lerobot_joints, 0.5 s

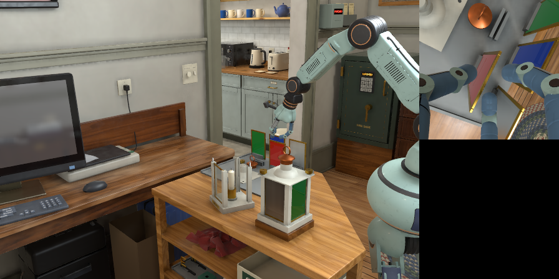R joints 131 40 99 10 21 86, -442 -470 182, -30 -30 -91, -71 71 0, 30, tips 0 -23 147, 20 12 147, -20 12 146. Torso joints 272. Base. Camera 1260 -651 693, -95 -6 -30, -6 100 -3
{"j1.pos": 131.1, "j2.pos": 40.2, "j3.pos": 98.9, "j4.pos": 10.4, "j5.pos": 21.5, "j6.pos": 86.2, "grip.pos": 21, "thumb_x.pos": 0.0, "thumb_y.pos": -23.1, "thumb_z.pos": 146.6, "index_x.pos": 20.2, "index_y.pos": 11.9, "index_z.pos": 146.9, "middle_x.pos": -19.8, "middle_y.pos": 11.7, "middle_z.pos": 146.4, "t1.pos": 271.7, "forward.pos": 0.0, "left.pos": 0.0, "turn_left.pos": 0.0}

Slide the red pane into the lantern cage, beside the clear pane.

{"j1.pos": 131.9, "j2.pos": 41.2, "j3.pos": 98.9, "j4.pos": 11.2, "j5.pos": 20.5, "j6.pos": 84.3, "grip.pos": 21, "thumb_x.pos": 0.0, "thumb_y.pos": -23.2, "thumb_z.pos": 146.5, "index_x.pos": 20.3, "index_y.pos": 12.0, "index_z.pos": 146.9, "middle_x.pos": -19.6, "middle_y.pos": 11.6, "middle_z.pos": 146.2, "t1.pos": 271.7, "forward.pos": 0.0, "left.pos": 0.2, "turn_left.pos": 0.0}
